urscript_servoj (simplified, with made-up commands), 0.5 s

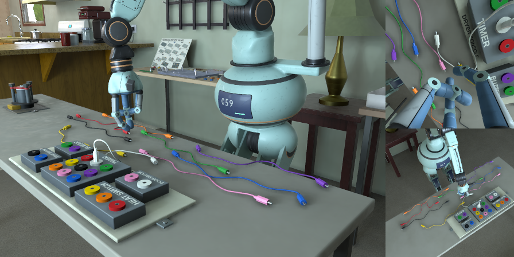R joints 9 39 106 17 32 30, 452 -47 808, -3 13 -99, 58 -80 -13, 24, tips 0 29 102, 14 8 147, -14 8 146. Torso joints 271. Base. Camera 977 730 1068, -67 -68 -28, -71 70 -1
servoj([0.1631, 0.6738, 1.8429, 0.2895, 0.5542, 0.5307])
rq_move(212)
set_thumb([0.000, 0.029, 0.102])
set_index([0.014, 0.008, 0.147])
set_middle([-0.014, 0.008, 0.146])
set_torso([0.271])
set_base([0.000, 0.000, 0.0000])

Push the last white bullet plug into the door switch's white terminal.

servoj([0.2649, 0.7448, 1.8114, 0.5722, 0.6986, 0.4862])
rq_move(211)
set_thumb([0.000, 0.028, 0.102])
set_index([0.014, 0.008, 0.146])
set_base([0.000, 0.000, -0.0001])
